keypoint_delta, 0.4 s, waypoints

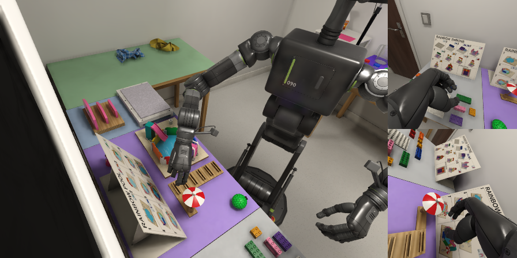R 3 714 477, -18 98 -4, 1 -4 -100, 30, tips 15 25 124, 23 70 125, 6 70 125, -10 40 66, -21 39 59. L 419 621 284, -60 77 23, 36 0 93, 18, tips 15 -30 125, 21 -63 125, 4 -63 126, -12 -63 122, -27 -65 109. Base. Camera 884, 5 70 71, 100 -8 0

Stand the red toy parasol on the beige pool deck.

R542500442466490513472496504t500498500i500500500m500501501r500501501l500500500 L501500500497500495501500503t500500500i500500500r500500500l500500500 B500500500
